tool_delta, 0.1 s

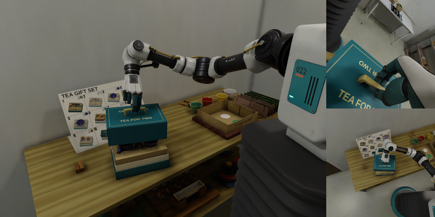R -128 402 850, -16 99 -2, 23 2 -97, 8, tips 15 34 124, 23 56 126, 6 57 125, -10 43 56, -22 42 51. Base. Camera 673, -1 43 90, 100 3 0

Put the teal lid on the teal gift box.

R499500501500500500492t502520493i498487495m500492495r500500500l501499500 B500500500
